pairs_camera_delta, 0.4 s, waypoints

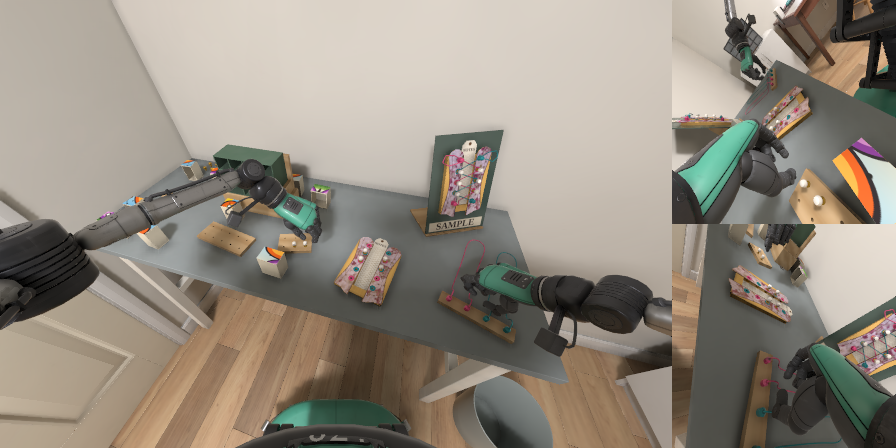R 326 174 512, 7 62 78, -57 -61 54, 7, tips 17 31 107, 18 63 107, 6 43 74, -10 40 66, -21 39 59. L -76 38 612, 14 57 81, -92 -23 32, 8, tips 15 -31 124, 16 -63 125, 6 -44 74, -10 -40 66, -22 -39 60. Base. Head 0 41. Camera 539, 0 -69 -72

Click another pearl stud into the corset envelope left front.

R: position x=+0 y=+0 z=+0 grip=+1 thumb thumb_x=+0 thumb_y=+0 thumb_z=+0 index index_x=+0 index_y=+0 index_z=+0 middle middle_x=-1 middle_y=+0 middle_z=+0 ring ring_x=+0 ring_y=+0 ring_z=+0 little little_x=+1 little_y=+0 little_z=+0 | L: position x=-48 y=-8 z=+15 rotation rx=+1.2 ry=-0.8 rz=-1.1 thumb thumb_x=+0 thumb_y=+0 thumb_z=+0 index index_x=+0 index_y=-1 index_z=+0 middle middle_x=+0 middle_y=+0 middle_z=+0 ring ring_x=+0 ring_y=+0 ring_z=+0 little little_x=+0 little_y=+0 little_z=+0 | base forward=+0 left=+0 turn_left=+0.0
